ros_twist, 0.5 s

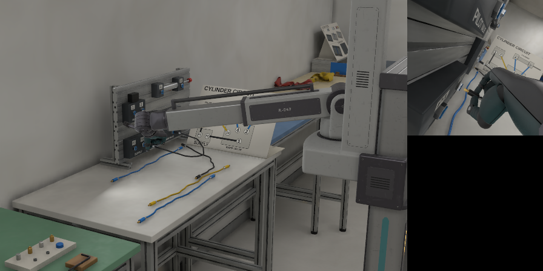R 820 65 74, 24 -24 -94, 0 -97 25, 0, tips 18 37 103, 19 58 104, 7 32 69, -8 29 64, -17 31 56. Base. Camera -485 2124 809, 44 -86 -27, -89 -46 0

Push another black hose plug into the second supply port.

twist: {linear: {x: 0.009, y: 0.000, z: 0.002}, angular: {x: 0.00, y: 0.00, z: 0.00}}
gripper: {position: 0.000}
thumb: {thumb_x: 0.000, thumb_y: 0.000, thumb_z: 0.000}
index: {index_x: 0.000, index_y: 0.000, index_z: 0.000}
middle: {middle_x: 0.000, middle_y: 0.000, middle_z: 0.000}
ring: {ring_x: 0.000, ring_y: 0.000, ring_z: 0.000}
little: {little_x: 0.000, little_y: 0.000, little_z: 0.000}
cmd_vel: {linear: {x: 0.000, y: 0.000}, angular: {z: 0.000}}
